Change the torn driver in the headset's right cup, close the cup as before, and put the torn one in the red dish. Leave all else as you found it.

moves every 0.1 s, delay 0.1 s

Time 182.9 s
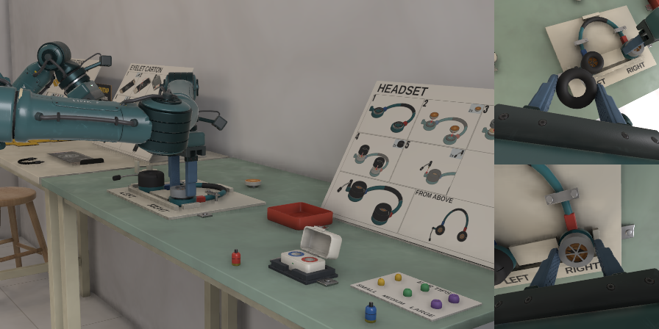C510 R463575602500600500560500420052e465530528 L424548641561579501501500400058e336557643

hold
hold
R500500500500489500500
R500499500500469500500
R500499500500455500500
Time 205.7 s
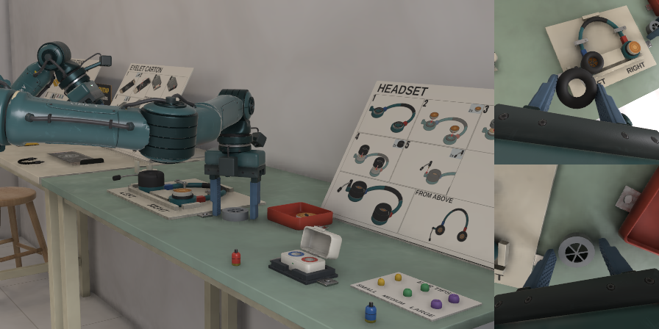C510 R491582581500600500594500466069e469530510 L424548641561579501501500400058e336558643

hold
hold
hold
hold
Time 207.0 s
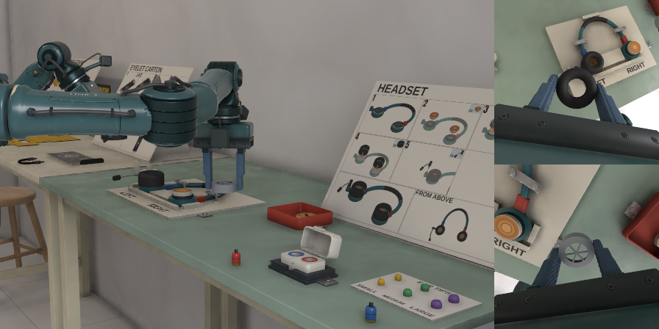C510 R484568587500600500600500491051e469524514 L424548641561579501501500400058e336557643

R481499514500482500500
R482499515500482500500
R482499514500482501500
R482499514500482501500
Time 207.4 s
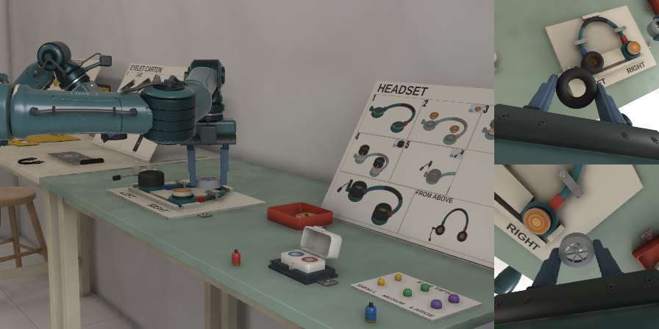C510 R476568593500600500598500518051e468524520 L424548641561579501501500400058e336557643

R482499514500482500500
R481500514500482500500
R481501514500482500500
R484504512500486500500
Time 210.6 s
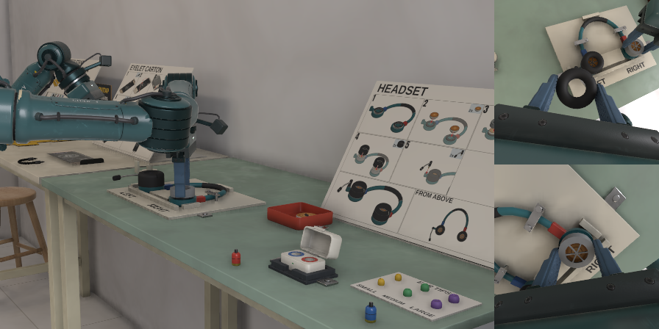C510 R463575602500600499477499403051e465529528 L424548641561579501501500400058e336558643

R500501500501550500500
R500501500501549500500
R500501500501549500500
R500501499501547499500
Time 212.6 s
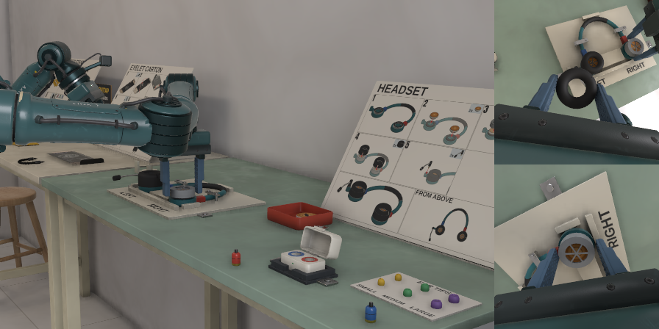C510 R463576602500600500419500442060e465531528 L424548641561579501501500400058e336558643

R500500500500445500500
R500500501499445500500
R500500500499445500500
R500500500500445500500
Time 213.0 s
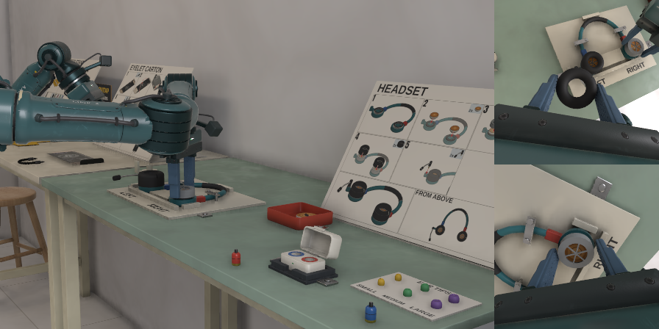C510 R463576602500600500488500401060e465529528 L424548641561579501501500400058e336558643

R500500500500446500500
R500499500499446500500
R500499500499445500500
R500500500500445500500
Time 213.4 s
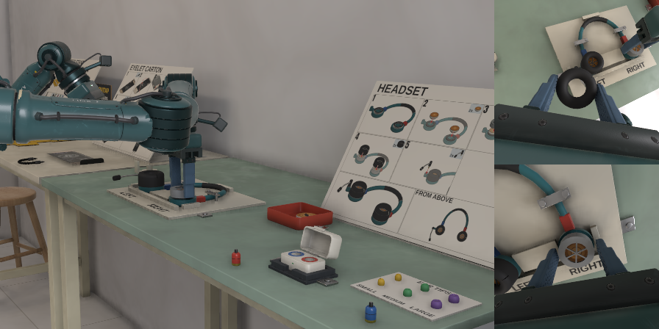C510 R463575602500600500565500424060e465528527 L424548641561579501501500400058e336558643

R500500500500445500500
R500500500499445500500
R500500500499445500500
R500500500500446500500
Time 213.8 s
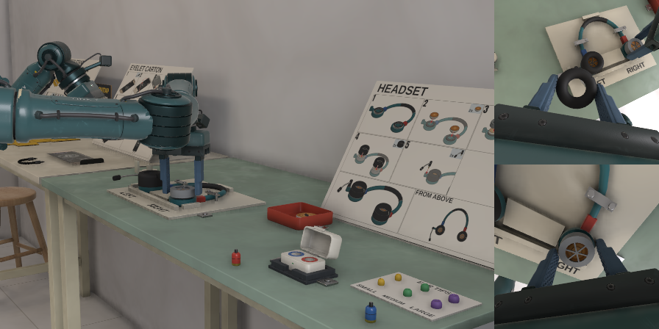C510 R463575602500600500600500497060e465528527 L424548641561579501501500400058e336558643

R500500500500445500500
R500500500499445500500
R500499500499445500500
R500499500499446500500
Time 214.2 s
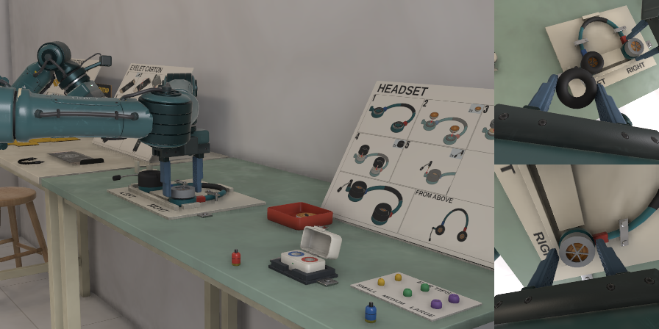C510 R463575602500600500570500571060e465527527 L424548641561579501501500400058e336558643

R500500500500445500500
R500500500500445501500
R500500500499445500500
R500499500499446500500
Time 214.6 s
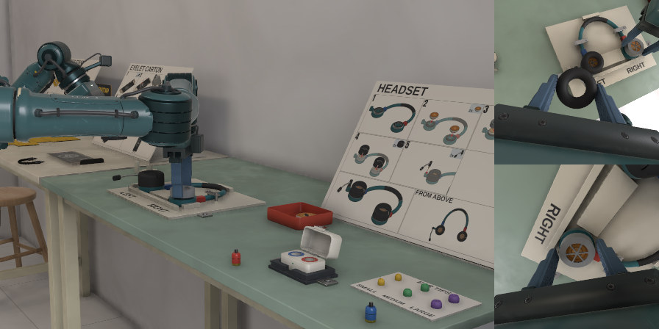C510 R463575602500600500495500600060e466526527 L424548641561579501501500400058e336558643

R500499500499445500500
R500500500500445500500
R500500500500445500500
R500500500499445500500
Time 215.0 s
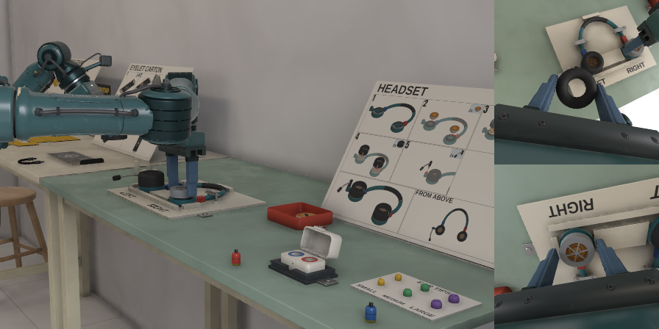C510 R463575602500600500423500564060e466526527 L424548641561579501501500400058e336558643

R500500500499454500500
R500500500500475500500
R500500500
hold
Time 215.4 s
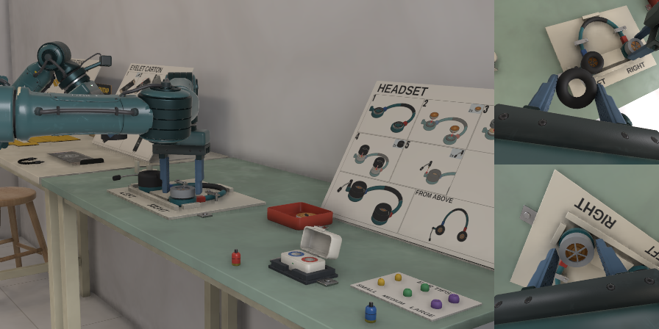C510 R463575602500600500401500515060e466526527 L424548641561579501501500400058e336558643

hold
R500500500500500500486
hold
hold
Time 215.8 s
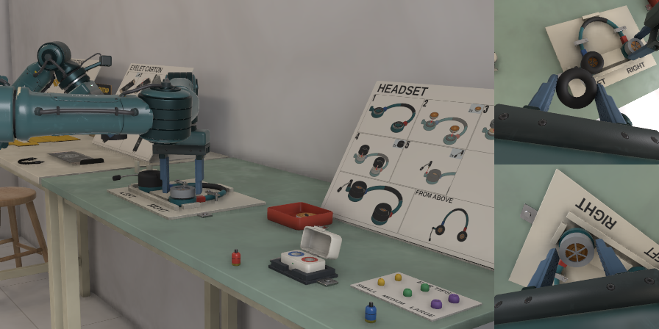C510 R463575602500600500401500515052e466526527 L424548641561579501501500400058e336558643

hold
R500500500500509500500
R500500500500530500500
R500500500500547500500
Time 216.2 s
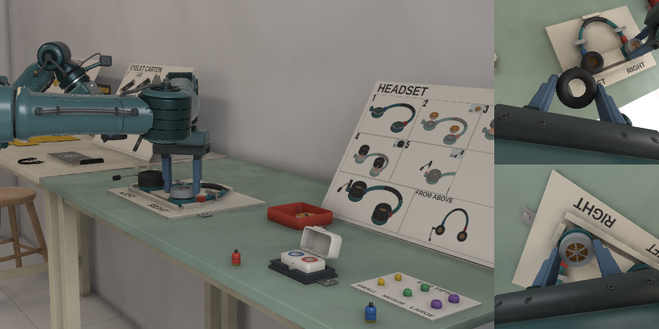C510 R463575602500600500406500535051e466526527 L424548641561579501501500400058e336558643

R500500500500554500500
R500500500501555500500
R500500500501555500500
R500500500501555500500
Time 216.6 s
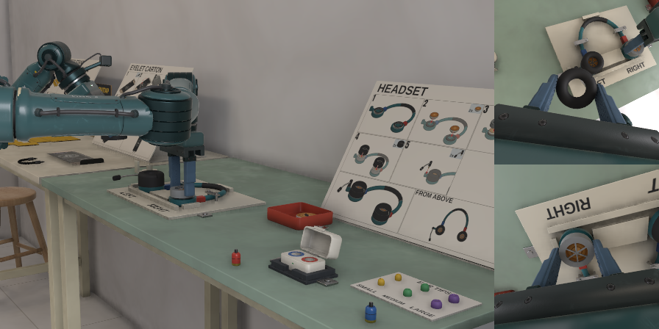C510 R463575602500600500462500592051e465526527 L424548641561579501501500400058e336558643

R500500500501555500500
R500500500501555500500
R500500500501555500500
R500500500501554500500e501497497
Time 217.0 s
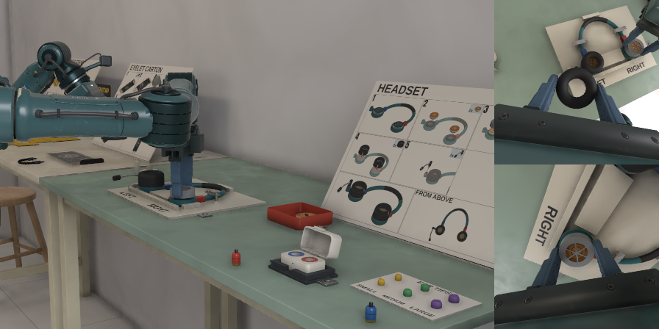C510 R463575602500600499542501591051e465527528 L424548641561579501501500400058e336558643

R500500500501554499500
R500500499501555499500
R500500499501555499500
R500500499501555499500
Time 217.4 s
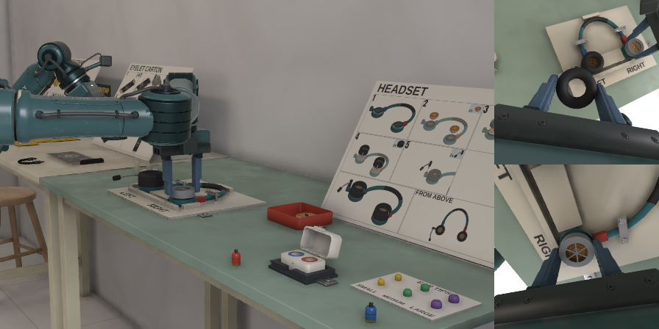C510 R463575602499600499595501531051e465527528 L424548641561580501501500400058e337558643

R500500499501555499500
R500500499501555499500
R500500499500555499500
R500500499500555499500
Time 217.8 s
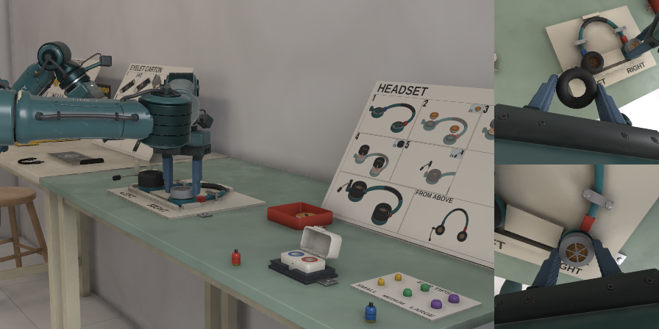C510 R463575602499600500587501451051e465528527 L424548641561579501501500400058e337558643

R499500499500555499500
R499500499500554499500
R499500499500554499500
R499500499500555500500
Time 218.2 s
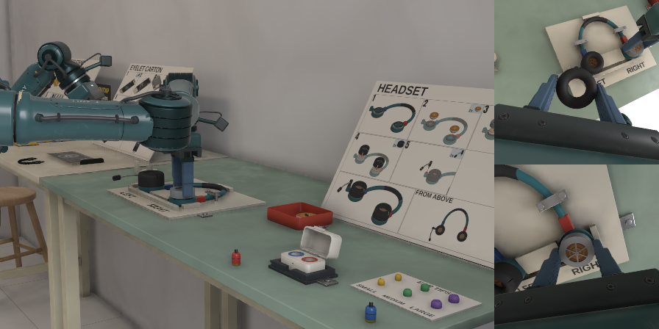C510 R464575602500600501523500403051e465529527 L424548641561579501501500400058e337558643

R499500499500555500500
R499500499500555500500
R499500500500555500500
R499500500500554500500
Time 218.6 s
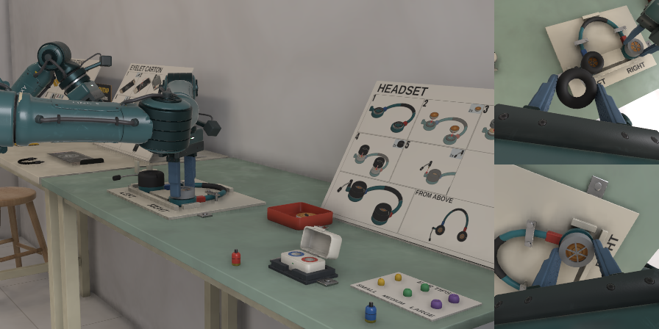C510 R464575602500600500443500418051e465530528 L424548641561579501501500400058e337558643

R499500500501554500500
R499500500501546500500
R499500500501525500500
R499500500501508500500
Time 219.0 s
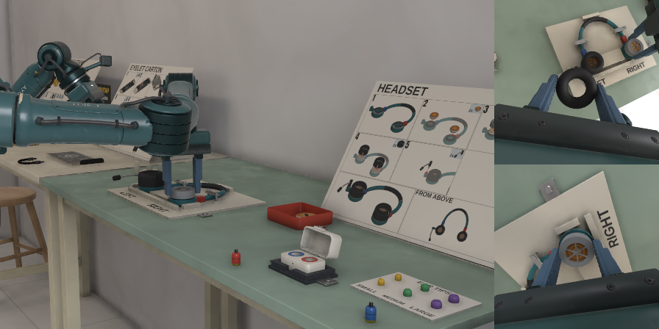C510 R463575602500600499406500466051e465531528 L424548641561579501501500400058e337558643

hold
hold
R499500500500499500510
R499500500500499500509
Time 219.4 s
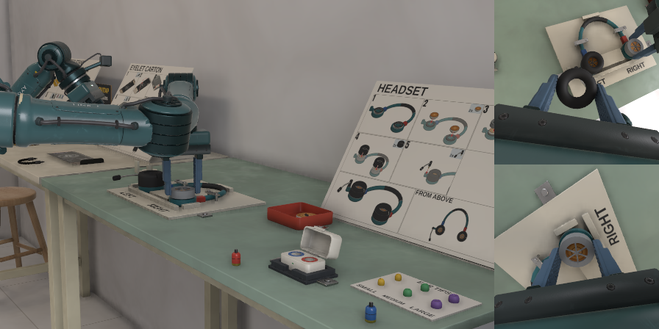C510 R463575602499600499405499468057e465531528 L424548641561579501501500400058e337558643

hold
hold
R501500500500492500500
R501500500500473500500
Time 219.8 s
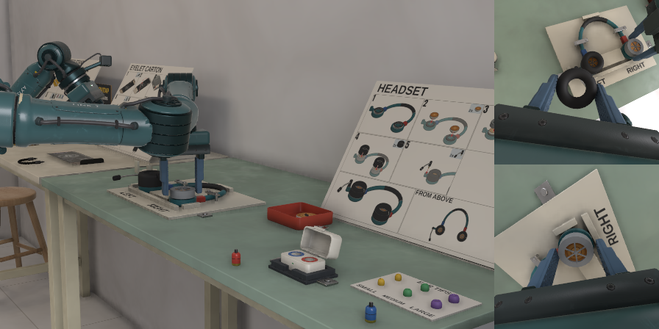C510 R463575602500600500407499463060e465531528 L424548641561579501501500400058e337558643

R500500500500457500500
R500500500500451500500
R500500500500450500500
R500500500500450500500
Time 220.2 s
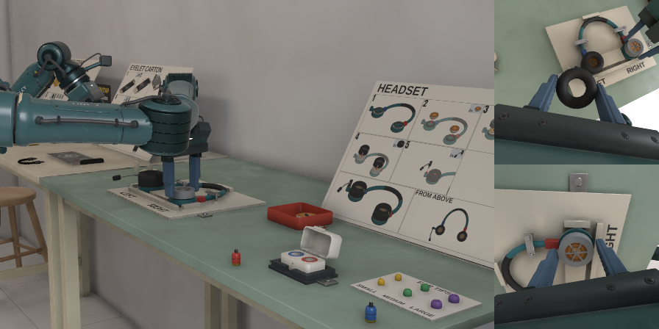C510 R463575602500600500452500412060e465530528 L424548641561579501501500400058e337558643

R500500500500450500500
R500500500500450500500
R500500500499450500500
R500500500499450500500
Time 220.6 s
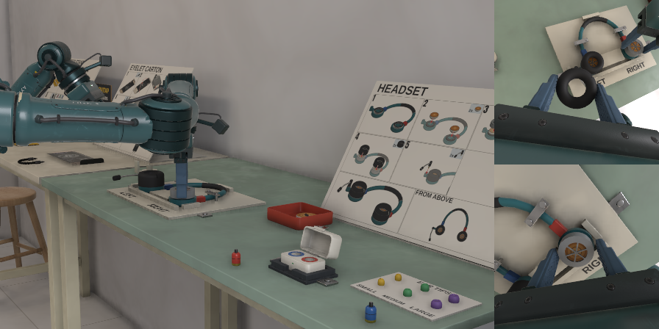C510 R463575602500600500526500403060e465529527 L424548641561579501501500400058e337558643

R500500500500450500500
R500500500500450500500
R500500500500450500500
R500500500500450500500
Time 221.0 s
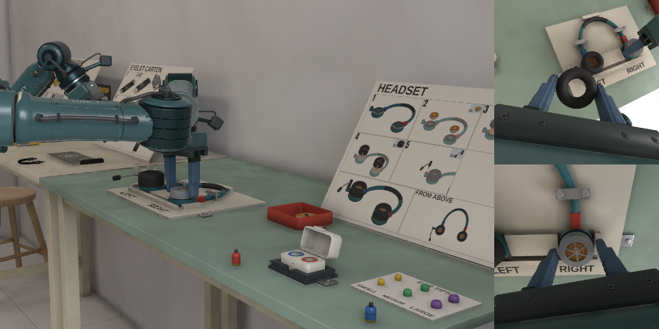C510 R463575602500600500585500447060e465529527 L424548641561579501501500400058e337558643

R500500500500450500500
R500500500499450500500
R500500500499450500500
R500499500500449500500
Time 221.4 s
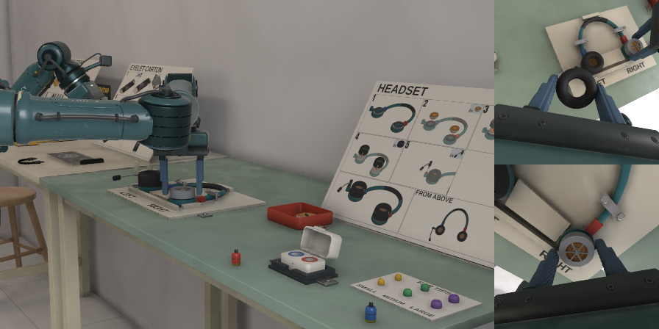C510 R463575602500600500598500520060e465528527 L424548641561579501501500400058e337558643

R500499500500450500500
R500500500500450500500
R500501501500458500500
R500500500500477500500
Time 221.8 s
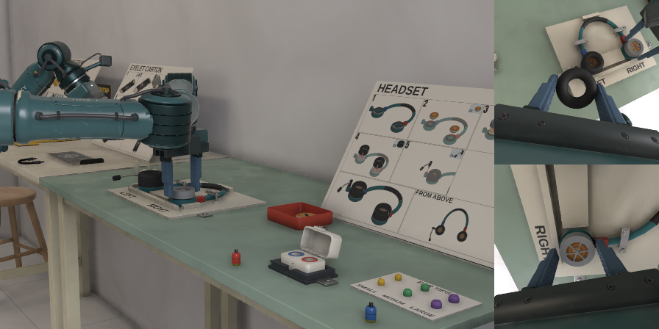C510 R463575602500600501561499579060e466527527 L424548641561579501501500400058e337558643

R500500500
hold
hold
R500500500499500500485
hold
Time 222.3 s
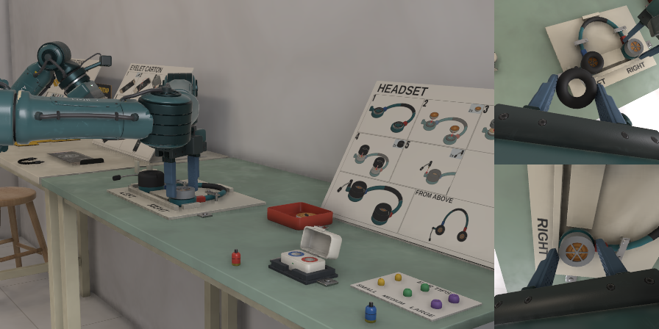C510 R463575602500600500556500583060e465527527 L424548641561579501501500400058e337558643

hold
hold
R500500500501508500500
R500500500501528500500
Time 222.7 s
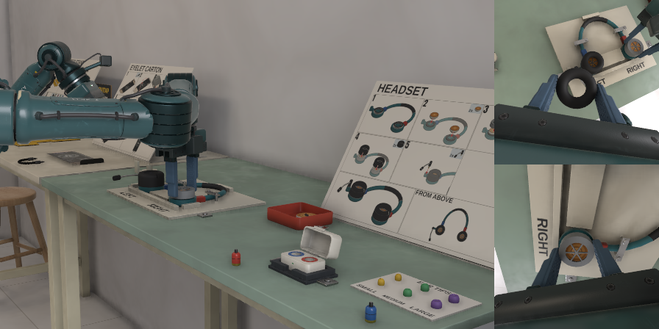C510 R463575602500600500557500582051e465527527 L424548641561579501501500400058e337558643

R500500500500544500500
R500500500500549500500
R500500500501550499500
R500500500501550499500
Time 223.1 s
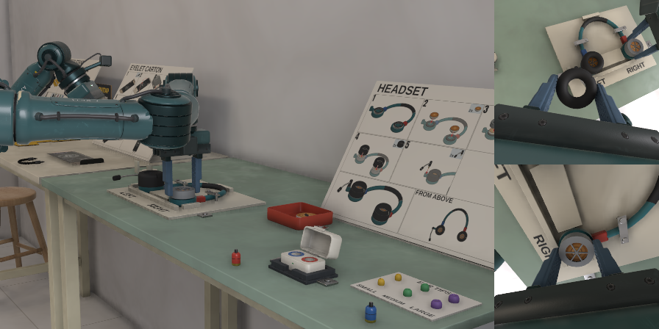C510 R463575602500600500595500532051e465528527 L424548641561579501501500400058e337558643

R500500500501550499500
R500500499500550499500
R500500499500551500500
R500500499500551500500
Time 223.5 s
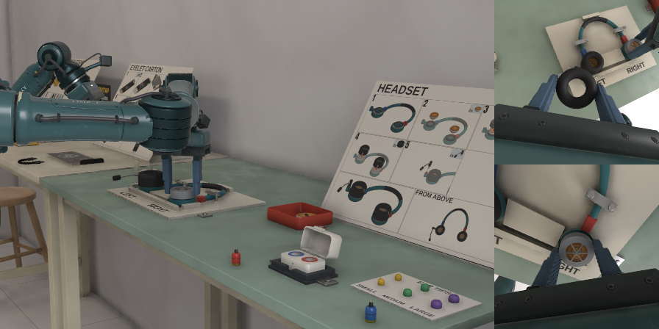C510 R463575602500600500591500458051e465529527 L424548641561579501501500400058e337558643

R500500500500550499500e500498499
R500500500500550500500
R500500500500550500500
R500500499500550500500
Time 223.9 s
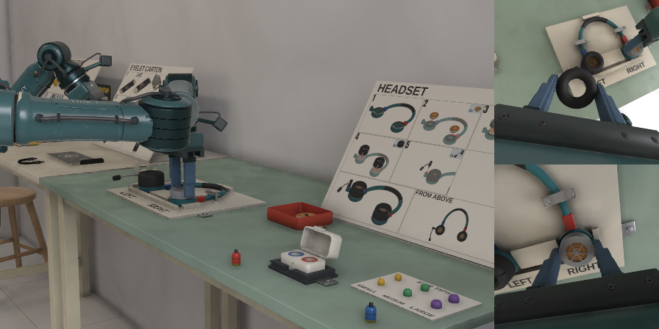C510 R463575602500600500537500407051e465529528 L424548641561579501501500400058e337558643

R500500499501550500500
R500500499501551499500
R500500500501545499500
R499500500501530500500
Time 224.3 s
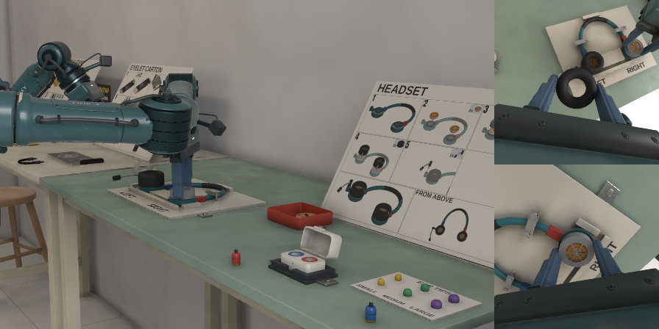C510 R463576602500600499464499407051e465530528 L424548641561579501501500400058e337558643

R500500500501518500500
R500500500501514500500
R500500499501514500500
R500500499501514499500
